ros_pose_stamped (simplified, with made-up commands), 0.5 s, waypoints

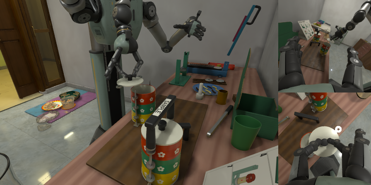R 470 -264 932, 43 -26 -87, -45 -89 5, 14, tips 0 -18 144, 23 86 142, 0 15 146, -23 78 145. L 437 190 1062, 36 -93 -7, -89 -36 28, 126, tips 0 76 145, 23 -74 147, 0 -74 147, -23 -74 147. Camera 904 -617 1107, -67 62 -41, 69 73 -2
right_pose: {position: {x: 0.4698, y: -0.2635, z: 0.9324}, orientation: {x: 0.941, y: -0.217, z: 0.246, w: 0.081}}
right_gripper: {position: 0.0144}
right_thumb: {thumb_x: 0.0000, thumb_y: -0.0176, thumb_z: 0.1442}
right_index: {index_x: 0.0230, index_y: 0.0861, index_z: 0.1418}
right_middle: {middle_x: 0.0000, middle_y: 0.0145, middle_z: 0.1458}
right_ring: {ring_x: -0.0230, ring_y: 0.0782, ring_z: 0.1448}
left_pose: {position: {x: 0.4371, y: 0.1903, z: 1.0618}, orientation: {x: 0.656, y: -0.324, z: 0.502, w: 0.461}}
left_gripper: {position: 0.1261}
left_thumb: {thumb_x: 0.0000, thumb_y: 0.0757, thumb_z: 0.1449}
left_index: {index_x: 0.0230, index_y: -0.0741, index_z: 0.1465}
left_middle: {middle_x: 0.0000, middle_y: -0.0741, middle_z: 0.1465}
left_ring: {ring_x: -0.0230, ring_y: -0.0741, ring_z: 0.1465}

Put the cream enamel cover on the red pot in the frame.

right_pose: {position: {x: 0.4470, y: -0.2288, z: 0.9292}, orientation: {x: 0.952, y: -0.165, z: 0.250, w: 0.065}}
right_gripper: {position: 0.0004}
right_thumb: {thumb_x: 0.0000, thumb_y: -0.0034, thumb_z: 0.1384}
right_index: {index_x: 0.0230, index_y: 0.0868, index_z: 0.1414}
right_middle: {middle_x: 0.0000, middle_y: -0.0082, middle_z: 0.1355}
right_ring: {ring_x: -0.0230, ring_y: 0.0783, ring_z: 0.1447}
left_pose: {position: {x: 0.4370, y: 0.1906, z: 1.0616}, orientation: {x: 0.656, y: -0.324, z: 0.502, w: 0.461}}
